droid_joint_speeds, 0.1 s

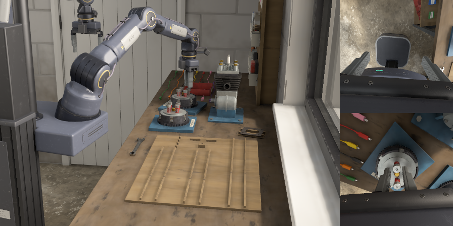R joints 4 59 -31 46 8 72 26, 629 -391 114, 0 0 -100, -73 -68 0, 25. L joints -47 28 -6 93 -13 74 46, 377 -20 291, 0 0 -100, 0 -100 0, 110. Torso joints 531. Base. Camera -1390 -1011 668, 90 31 -31, 33 -94 0

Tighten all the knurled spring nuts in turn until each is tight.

[0.05, 0.04, 0.05, 0.03, 0.01, -0.07, -0.12, 0.78, 0.00, 0.00, 0.00, 0.00, 0.00, 0.00, 0.00, 0.00, 0.000, 0.000, 0.000, 0.00]
